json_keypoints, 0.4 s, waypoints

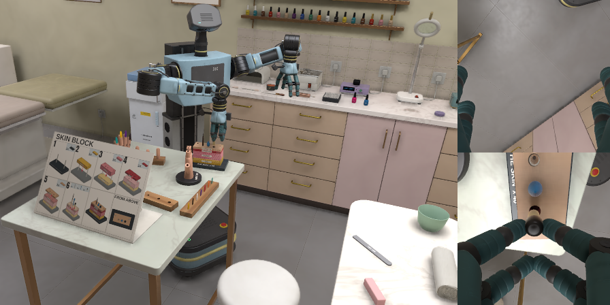R 368 -115 143, 0 -1 -100, -64 77 -1, 9, tips 19 -12 130, 19 13 131, -19 6 128, -19 -6 127. L 424 238 328, 0 0 -100, -97 26 0, 112, tips 19 66 131, 19 -66 131, -19 -66 131, -19 66 131. Base. Camera 1664 -1105 809, -71 57 -41, 62 79 4
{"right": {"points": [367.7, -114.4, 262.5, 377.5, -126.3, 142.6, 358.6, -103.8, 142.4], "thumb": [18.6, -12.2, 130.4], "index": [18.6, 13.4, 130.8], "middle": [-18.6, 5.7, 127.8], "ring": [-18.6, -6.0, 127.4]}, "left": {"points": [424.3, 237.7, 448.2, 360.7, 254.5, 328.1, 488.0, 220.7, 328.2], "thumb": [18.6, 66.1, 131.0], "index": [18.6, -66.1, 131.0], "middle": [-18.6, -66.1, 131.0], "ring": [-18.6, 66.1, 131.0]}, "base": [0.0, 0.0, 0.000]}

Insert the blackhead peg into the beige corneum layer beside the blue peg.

{"right": {"points": [366.9, -114.1, 261.2, 373.2, -121.8, 141.2, 360.3, -106.5, 141.2], "thumb": [18.6, -2.2, 125.9], "index": [18.6, -4.5, 122.5], "middle": [-18.6, -2.0, 124.4], "ring": [-18.6, 2.6, 123.4]}, "left": {"points": [424.2, 237.4, 448.3, 360.6, 254.2, 328.2, 487.9, 220.3, 328.3]}, "base": [-0.1, 0.1, 0.000]}
